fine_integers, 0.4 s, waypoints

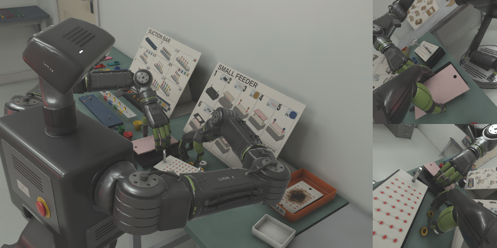R 483 21 831, 0 1 -100, -1 100 1, 31, tips 15 24 124, 24 70 125, 6 70 125, -10 40 66, -21 39 59. L 452 180 844, -5 0 -100, 24 97 -1, 80, tips 15 -1 124, 21 -95 125, 4 -95 125, -12 -96 122, -27 -91 108. Base. Camera -315 -624 1563, 66 56 -50, 67 -74 5
48292,2133,83106,176,-31400,-147,3062,1513,2413,12410,2399,6962,12530,622,6987,12495,-990,4007,6648,-2092,3876,5941,45152,17953,84356,-3727,-30651,99,7959,1486,-68,12436,2090,-9511,12491,412,-9542,12483,-1232,-9559,12170,-2715,-9086,10849,0,0,0

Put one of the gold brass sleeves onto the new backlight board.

48329,2076,81760,173,-31417,-146,3091,1525,2387,12413,2424,6978,12545,619,6999,12551,-1073,4016,6604,-2135,3878,5905,45154,17954,84381,-3726,-30654,89,6451,1484,-1365,12498,2059,-8827,12641,420,-9128,12467,-1226,-9399,12186,-2706,-9084,10850,10,14,2
